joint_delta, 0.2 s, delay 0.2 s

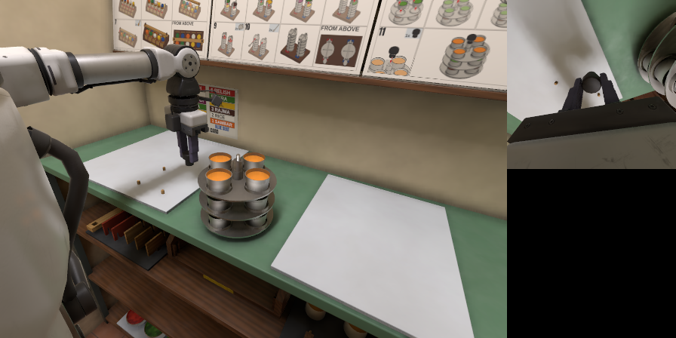R joints -79 97 88 92 83 92 0, 701 297 88, 1 0 -100, -22 -97 0, 32. Torso joints 630. Camera 274 -114 364, 78 40 -48, 48 -88 5

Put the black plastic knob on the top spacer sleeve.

R499554436586431544383487
